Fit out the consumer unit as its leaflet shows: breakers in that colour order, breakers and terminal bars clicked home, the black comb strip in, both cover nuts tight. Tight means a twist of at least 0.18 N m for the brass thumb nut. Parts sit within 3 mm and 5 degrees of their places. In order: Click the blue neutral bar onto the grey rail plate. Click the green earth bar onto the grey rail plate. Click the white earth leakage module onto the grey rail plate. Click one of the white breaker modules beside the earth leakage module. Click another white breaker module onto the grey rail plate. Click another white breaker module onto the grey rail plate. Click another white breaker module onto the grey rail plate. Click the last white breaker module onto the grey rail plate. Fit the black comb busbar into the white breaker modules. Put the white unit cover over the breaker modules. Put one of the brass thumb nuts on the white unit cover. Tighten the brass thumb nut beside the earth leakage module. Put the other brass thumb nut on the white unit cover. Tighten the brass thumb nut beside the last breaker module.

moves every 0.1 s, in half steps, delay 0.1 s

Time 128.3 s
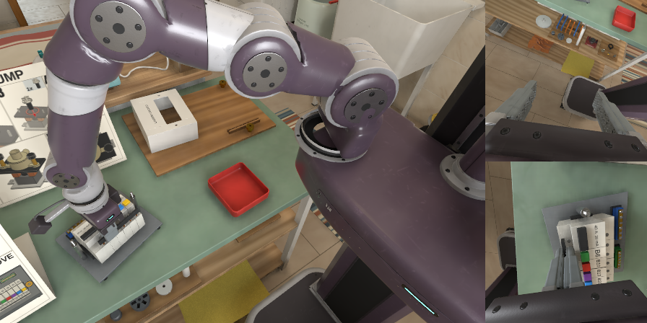C549 R435654333499600500420499559004e470536338 L547616233456577546568495573094e580505225

R502506500
R502506500500502500500
hold
hold
R502502500500500500515
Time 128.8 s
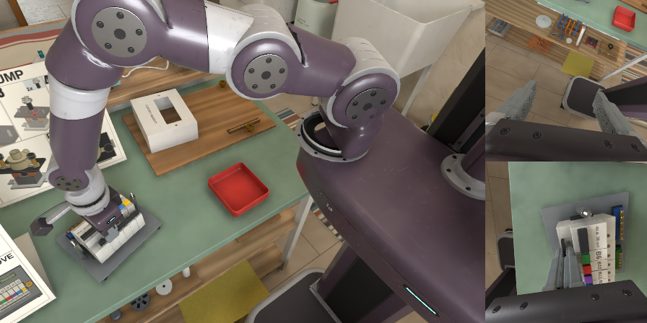C549 R435655333499600500420499560004e469537338 L547616233456577546568495573094e580505225

R502498500500500500506
hold
hold
hold
hold
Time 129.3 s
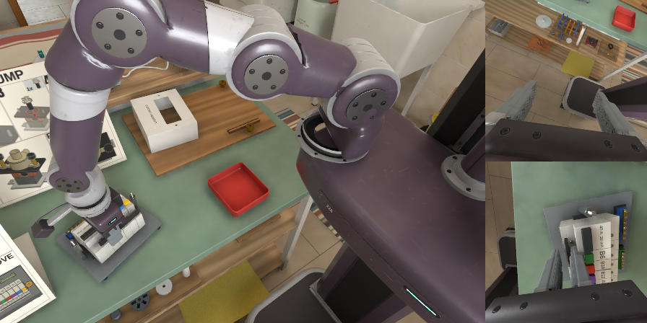C549 R436655332499600500420499559018e470537337 L547616232456577546568495573094e580505225

hold
hold
hold
hold
R502466502
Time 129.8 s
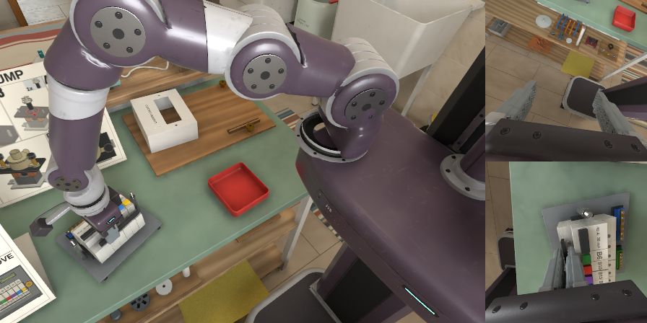C549 R435655332499600500420499560009e470537337 L547616233456577546568495573094e580505225

R500432506
R500420526492496507500
R501426546487490513540
R500450552483490517540
R497476548483492517540
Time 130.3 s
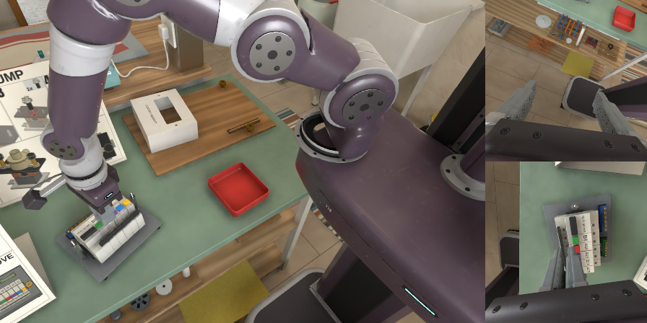C549 R435640337494600495418498557015e475524343 L547616233456577546568495573094e580505225

R497492540487492517536
R498496532491492517500
R500496526491494515500
R502496524491494515500
R500496526493494515500
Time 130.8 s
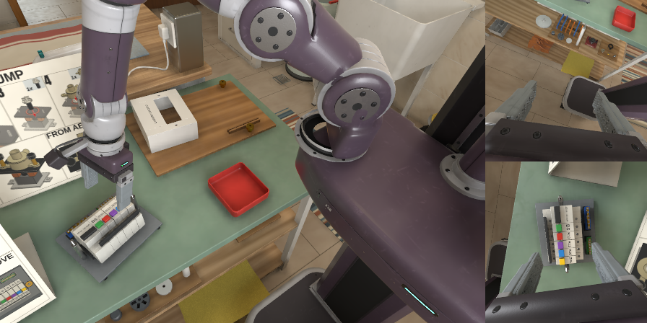C549 R434637348480596483415491552082e477520355 L547616233456577546568495573094e580505225

R500496526493492517500
R498496528493492521500
R498494534494490525500
R497494546494486530500
R496492558499482536500
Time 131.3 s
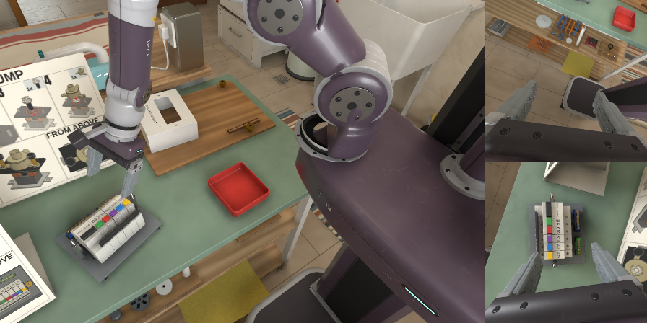C549 R433637355465590474414480546082e480520364 L547616233456577546568495573094e580505225

R496492583509478541500
R498492604521472541500
R501494618537466533500
R505498624546462521500
R510500616548464499500
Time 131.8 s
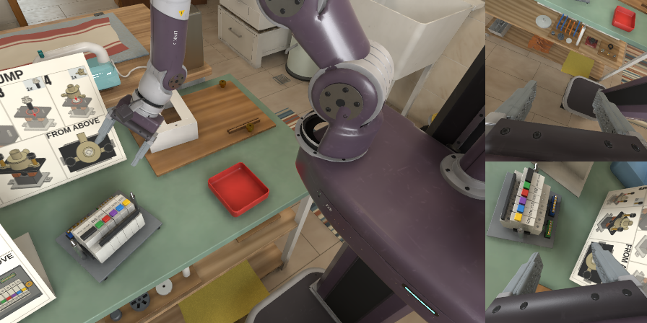C549 R432635380443578474418446520082e486525383 L547616233456577546568495573094e580505225

R511502603545468483500
R510502580536476477500
R508500560526482476500
R505500548518486477500
R505500542516488477500
